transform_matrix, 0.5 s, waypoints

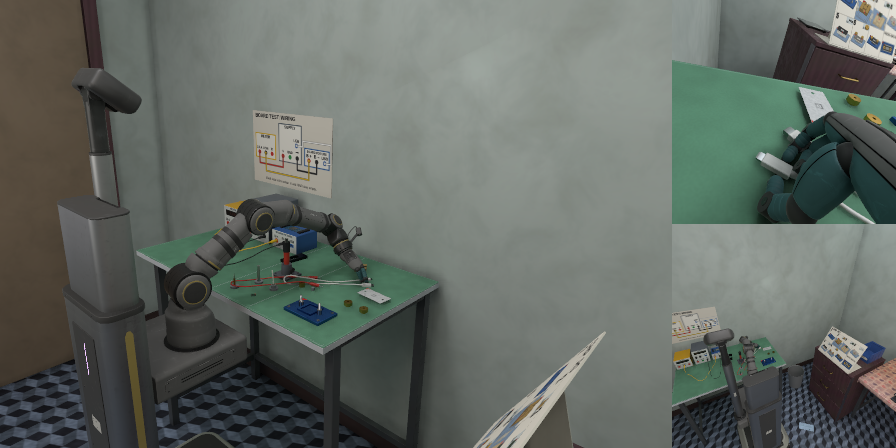R 583 -195 -2, 36 -24 -90, -56 -83 0, 10, tips 15 23 90, 15 55 91, 5 36 63. Base. Camera -567 -1083 649, 71 63 -30, 67 -74 2
matrix: 0.747 -0.560 0.358 0.583 -0.505 -0.829 -0.242 -0.195 0.432 0.000 -0.902 -0.002; gripper: 0.010; thumb: 0.015 0.023 0.090; index: 0.015 0.055 0.091; middle: 0.005 0.036 0.063
base: 0.000 0.000 0.000

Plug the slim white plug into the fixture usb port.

matrix: 0.748 -0.560 0.355 0.582 -0.505 -0.828 -0.243 -0.196 0.430 0.003 -0.903 -0.006; gripper: 0.002; thumb: 0.014 0.027 0.091; index: 0.015 0.048 0.091; middle: 0.006 0.036 0.063
